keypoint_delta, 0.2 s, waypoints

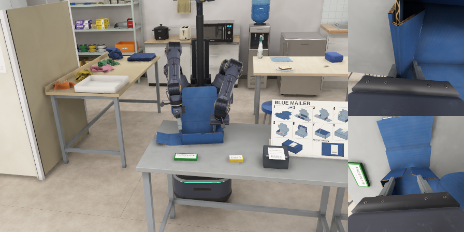R -2 821 1788, 10 99 -11, 2 11 99, 62. L 231 877 1834, -3 89 46, -100 -4 1, 33. Base. Camera 912, -2 39 92, 100 5 0

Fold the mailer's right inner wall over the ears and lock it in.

R502509495500499480501502525 L493501497490501502529495503 B500500500
